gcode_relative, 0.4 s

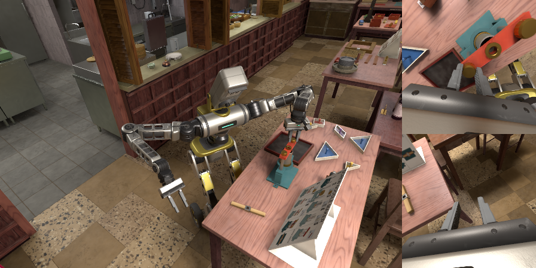R 393 -402 114, 76 13 -64, 17 -99 0, 38. L 348 257 219, 0 0 -100, -41 -91 0, 27. Base. Camera 1043 -550 1009, -74 31 -60, 42 90 -6

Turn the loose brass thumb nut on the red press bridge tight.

T2 G91 G1 X-0.1 Y0.4 Z-0.2 A-0.1 B0.0 C-47.9 S0.0
